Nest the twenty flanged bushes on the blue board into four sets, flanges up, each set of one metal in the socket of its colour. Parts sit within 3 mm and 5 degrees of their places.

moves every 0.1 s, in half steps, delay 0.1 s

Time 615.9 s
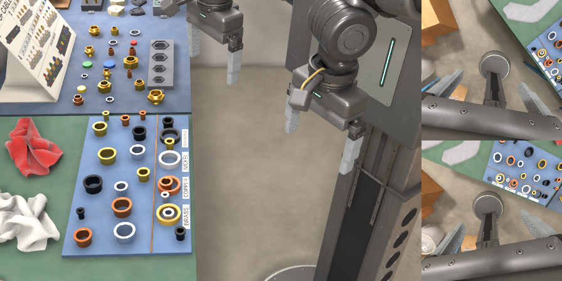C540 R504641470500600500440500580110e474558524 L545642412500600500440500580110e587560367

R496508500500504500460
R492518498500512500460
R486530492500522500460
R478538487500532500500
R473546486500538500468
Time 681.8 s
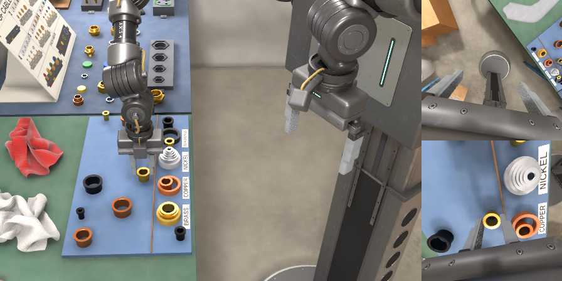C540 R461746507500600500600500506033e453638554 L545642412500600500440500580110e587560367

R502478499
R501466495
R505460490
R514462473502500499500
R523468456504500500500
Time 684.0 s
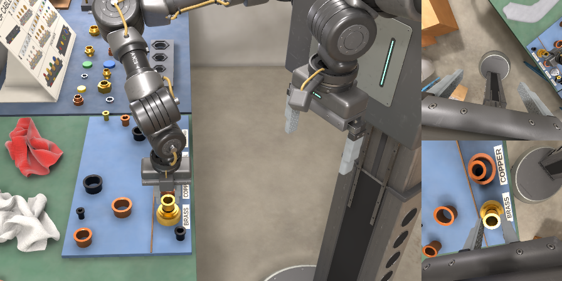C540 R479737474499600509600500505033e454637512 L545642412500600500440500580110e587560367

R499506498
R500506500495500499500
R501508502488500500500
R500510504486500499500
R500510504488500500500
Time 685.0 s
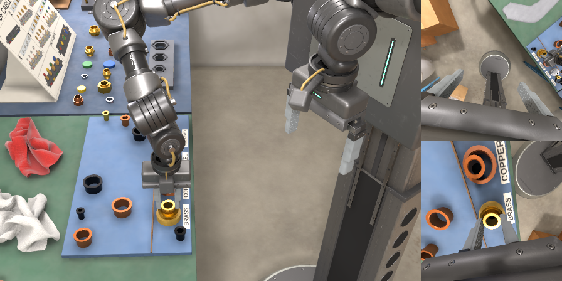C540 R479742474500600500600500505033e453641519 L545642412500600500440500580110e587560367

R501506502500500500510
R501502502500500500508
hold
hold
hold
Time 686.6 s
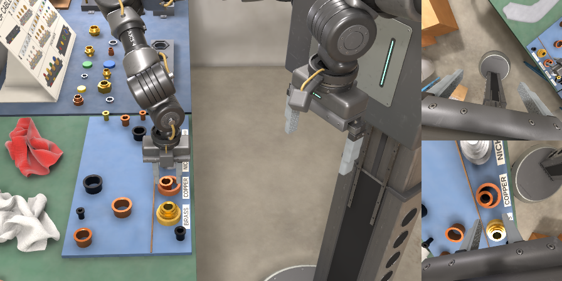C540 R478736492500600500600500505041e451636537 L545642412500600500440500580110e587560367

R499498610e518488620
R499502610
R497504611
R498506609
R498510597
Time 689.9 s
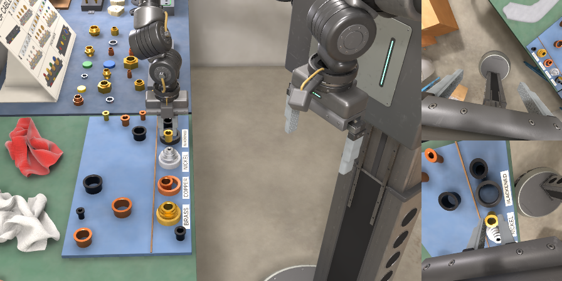C540 R475737537500600500600500505024e465631586 L545642413500600500440500580110e587560367

R455470429
R448480414
R455488406
R466494404e460496403
R480498405
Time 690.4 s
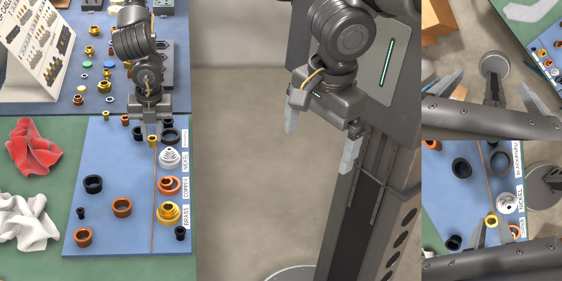C540 R466730522500600500600500505024e457629571 L545642412500600500440500580110e587560367

R493502406
R506506405
R518508405
R532510406
R545512408
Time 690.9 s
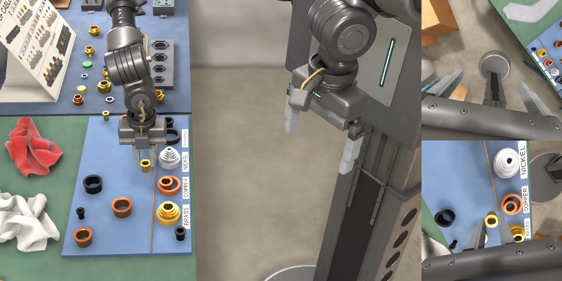C540 R464731499500600501600500505024e451630546 L545642412500600500440500580110e587560367

R552514415e501518401
R554514423e505516408
R548512443
R535512460
R519510481
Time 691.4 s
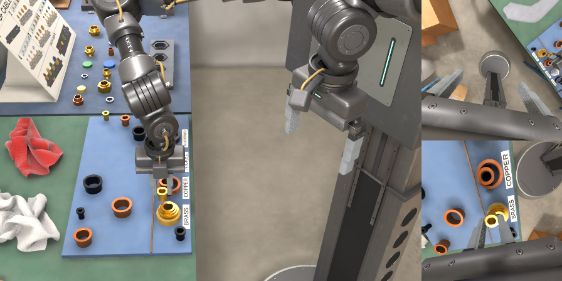C540 R477734476500600501600500505024e452635523 L545642412500600500440500580110e587560367

R508506493
hold
hold
hold
hold
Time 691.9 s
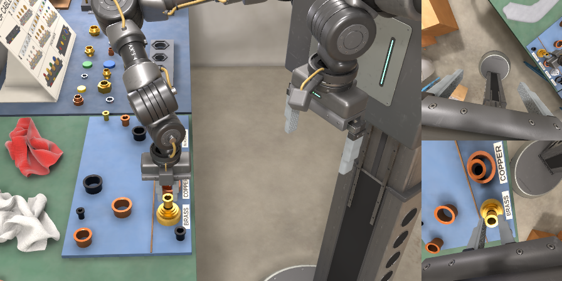C540 R479736474500600500600500505024e453637519 L545642413500600500440500580110e587560367

R500502500
R500506500
R500508500
R500506500
R500508500
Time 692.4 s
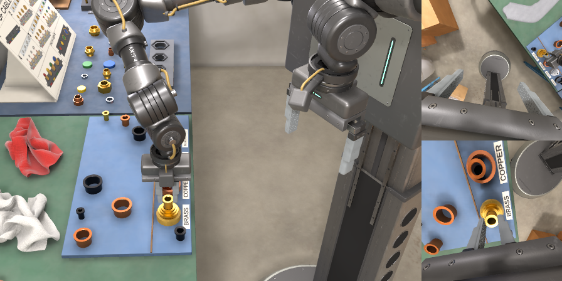C540 R479737474500600500600500505024e453637519 L545642412500600500440500580110e587560367

R500510500
R500510500
R500510500
R502510499
R502512499
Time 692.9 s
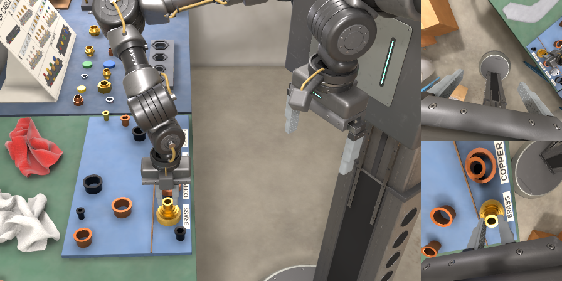C540 R479739474500600500600500505024e453639519 L545642412500600500440500580110e587560367

R502510499
R500510500
R500508500
R500506500500500500510
hold
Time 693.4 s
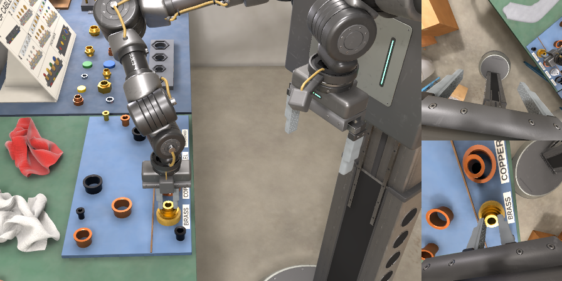C540 R479742474500600500600500505024e454641519 L545642412500600500440500580110e587560367

hold
hold
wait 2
R501488502
R499476503
R495472508
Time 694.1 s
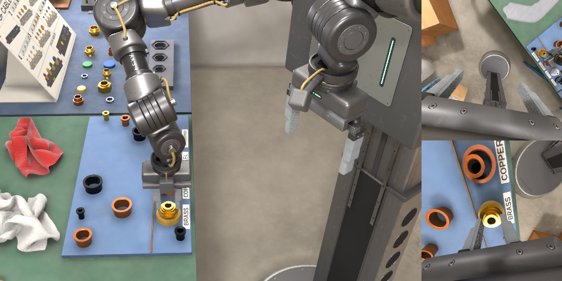C540 R479742474500600500600500505034e453641519 L545642412500600500440500580110e587560367

R491476520
R482484539
R468488559
R457492580
R452496592e496482603
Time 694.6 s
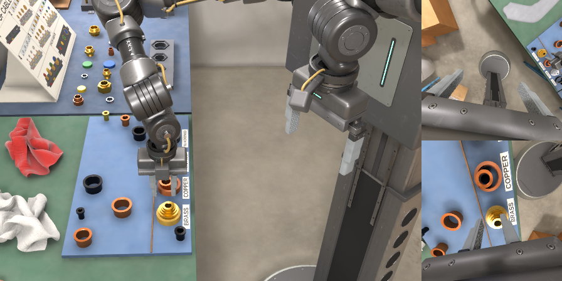C540 R475736481500600501600500506034e451637527 L545642412500600500440500580110e587560367

R450500600e502480608
R450500600e508480607
R449502598
R449504598
R449506598
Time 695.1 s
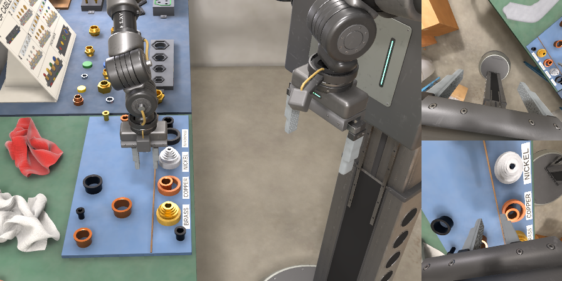C540 R463736504500600500600500505034e452632553 L545642412500600500440500580110e587560367

R448506599
R448508599500500500500
R449508598
R449510598e530490561
R449508598e529488555
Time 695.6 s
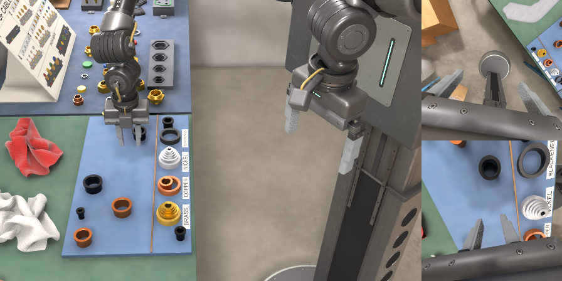C540 R449738528500600500600500506034e459630575 L545642413500600500440500580110e587560367

R449508598e525490546
R449510598
R448508596
R451508597500500500500
R457506587
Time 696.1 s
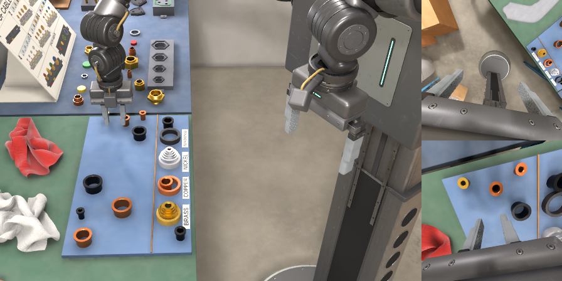C540 R437740550500600500600500506034e465629587 L545642412500600500440500580110e587560367

R463506571
R473506552
R484504531
R492502514
hold
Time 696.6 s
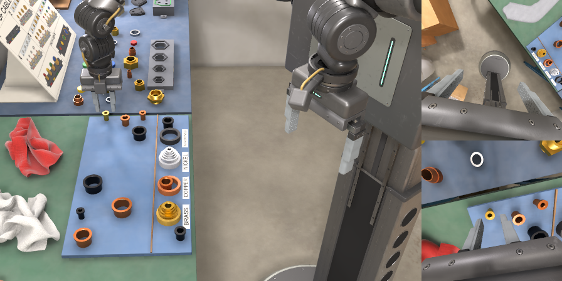C540 R427742569500600500600500506034e467629590 L545642413500600500440500580110e587560367

hold
hold
R500510500
R500520500
R501522502
R500516500
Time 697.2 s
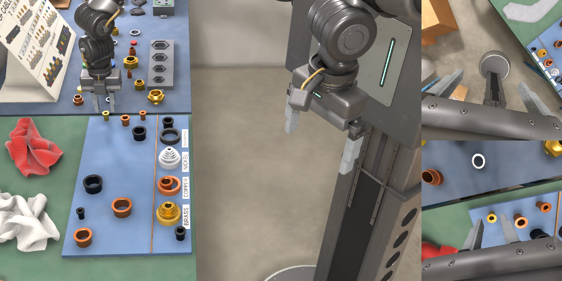C540 R427744569500600500600500506034e467630589 L545642412500600500440500580110e587560367

R500508500
hold
hold
R500500500500500500475
hold
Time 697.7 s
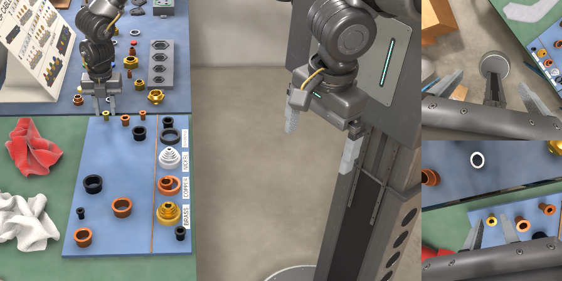C540 R427746569500600500600500506034e466632588 L545642412500600500440500580110e587560367

hold
hold
R500496500
R500484500
R501470497
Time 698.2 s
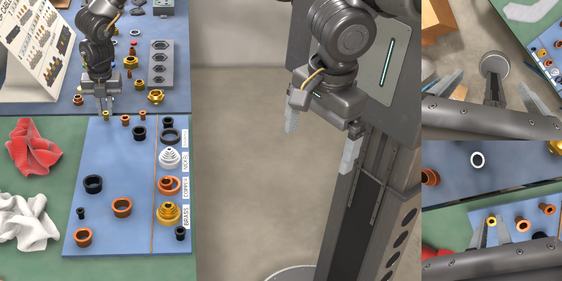C540 R427746569500600500600500506019e466632588 L545642412500600500440500580110e587560367

R507460491
R511458479
R521462462
R529468440
R541474421
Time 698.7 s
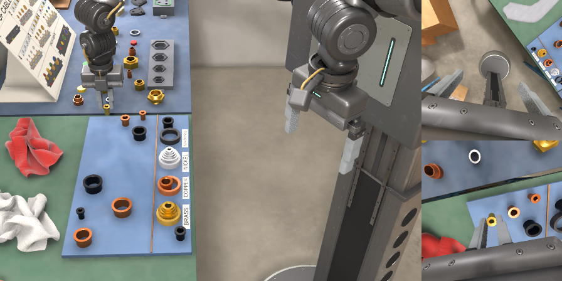C540 R430736564500600500600500506019e468628591 L545642413500600500440500580110e587560367

R548478408e483490480
R551482402
R551484399
R552488401
R552492401
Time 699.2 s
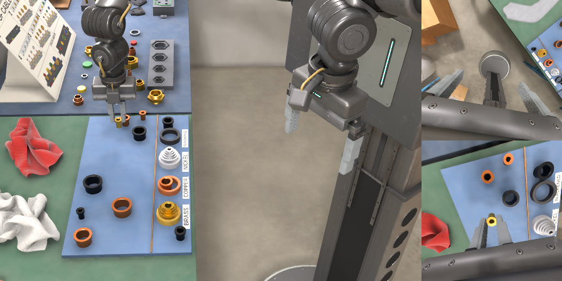C540 R441732544500600500600500506019e465626586 L545642412500600500440500580110e587560367

R552496401
R552496401
R551498402e463502419
R551498402
R551500399
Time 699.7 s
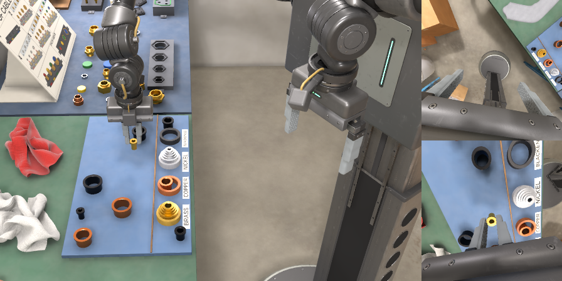C540 R455731517500600500600500506019e457628570 L545642413500600500440500580110e587560367

R552502401
R551504399
R552504401
R551506402
R552506404e497514387
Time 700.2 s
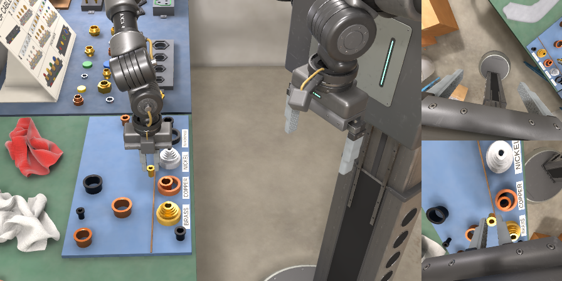C540 R469731493500600500600500506019e451631545 L545642412500600500440500580110e587560367

R546508414e504514397
R538508428e507510414
R528510450
R516510469
R508508486
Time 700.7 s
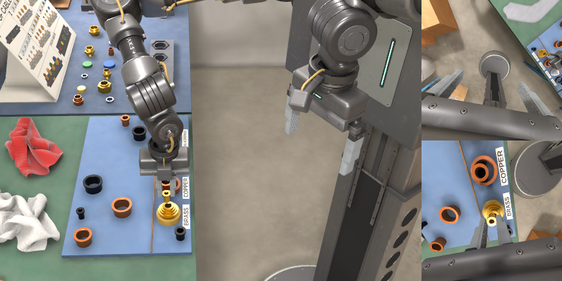C540 R479734475500600500600500506019e452634521 L545642412500600500440500580110e587560367

hold
hold
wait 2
R500500500
R499504503
R499506503
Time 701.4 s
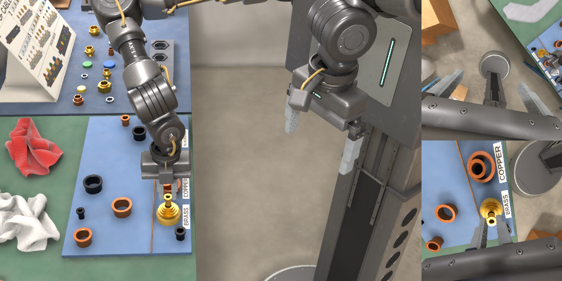C540 R479735474500600500600500506019e452635519 L545642412500600500440500580110e587560367

R499508503
R500508500
R500510500
R502510499
R500510500
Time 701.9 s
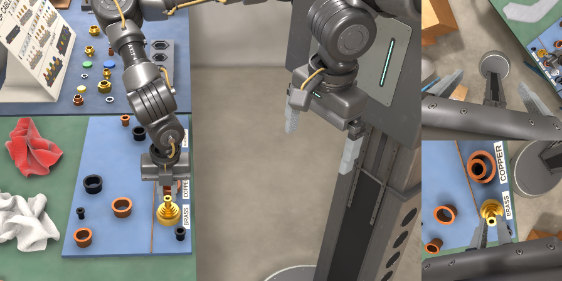C540 R479736474500600500600500506019e452637520 L545642412500600500440500580110e587560367

R500510500
R500512500
R500512500
R500510500
R501508502
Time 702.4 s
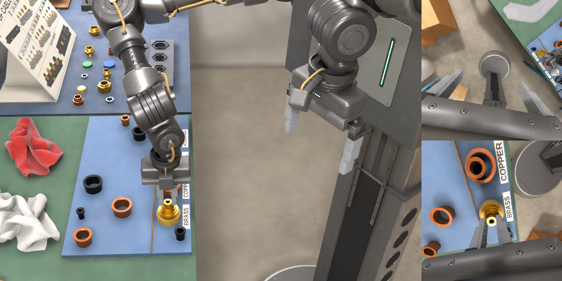C540 R479739474500600500600500506019e453639519 L545642412500600500440500580110e587560367

R501506502
R500504500500500500510
R500502500500500500508
hold
hold
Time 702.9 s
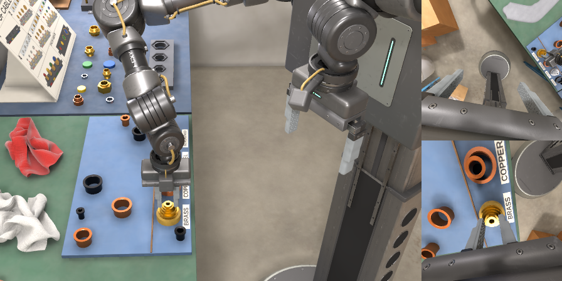C540 R479741474500600500600500506028e453640519 L545642412500600500440500580110e587560367

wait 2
R500486500500500500522
R499476503
R499476510
R498486527
R495496554
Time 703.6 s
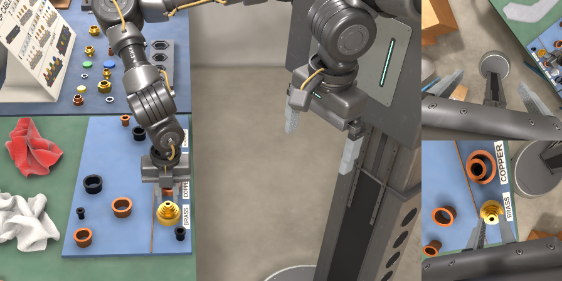C540 R479738475500600500600500506027e453638520 L545642412500600500440500580110e587560367

R491506578
R492516591
R492520591
R494520571
R496518544
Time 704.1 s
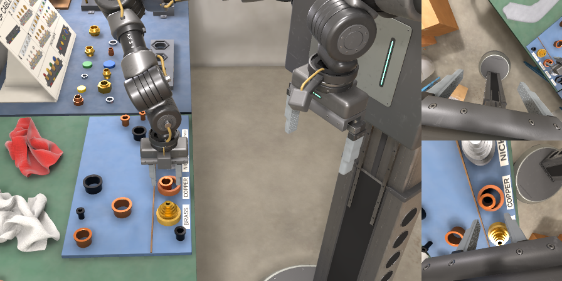C540 R477739492500600500600500506049e451638538 L545642413500600500440500580110e587560367

R497512518
hold
R500500500
hold
hold
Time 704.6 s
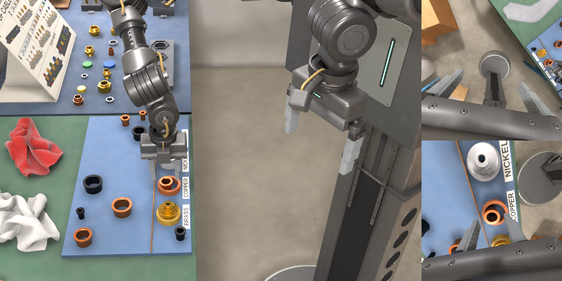C540 R476742498500600500600500506049e452640544 L545642412500600500440500580110e587560367

hold
R500510500
R500520500
R502522499
R502516499
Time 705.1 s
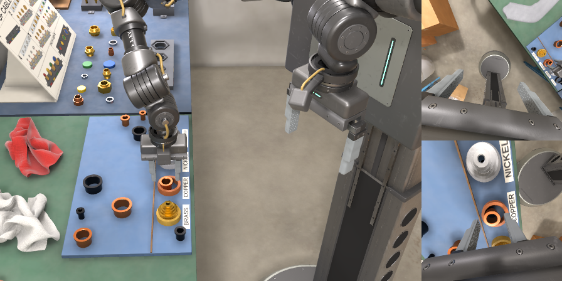C540 R476744499500600500600500506049e452641544 L545642412500600500440500580110e587560367

hold
hold
R500500500
R500500500501500502474
Re498494492
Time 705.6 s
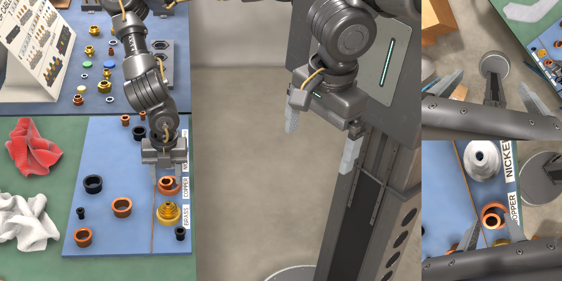C540 R476746498500600500600500506049e453642544 L545642412500600500440500580110e587560367

hold
hold
hold
hold
R501486502
R501464502
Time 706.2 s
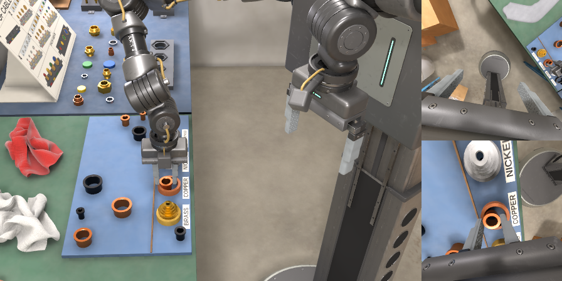C540 R476746498500600501600500506033e452642543 L545642412500600500440500580110e587560367

R497448495
R490450487
R477460477
R461472463
R444480445503500501500
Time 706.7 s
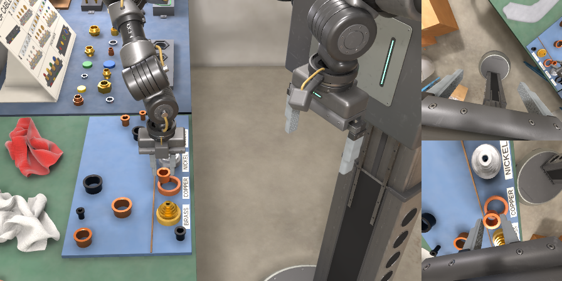C540 R475737497500600500600500506033e451635543 L545642413500600500440500580110e587560367

R431488432504500500500
R422494425505500501500
R421498424505500501500e501488420
R421500424
R421504424503500501500
